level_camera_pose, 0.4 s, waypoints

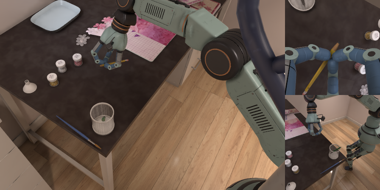R -90 660 604, -37 89 -28, -71 -7 70, 3, tips 0 -12 132, 7 4 133, -7 5 133. Camera 1685, 6 81 59, 100 -8 0
R478665401463589472429493570003t500500500i500500500m500500500

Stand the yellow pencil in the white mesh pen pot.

R472649378450563441422497563000t500506496i491495493m508494493
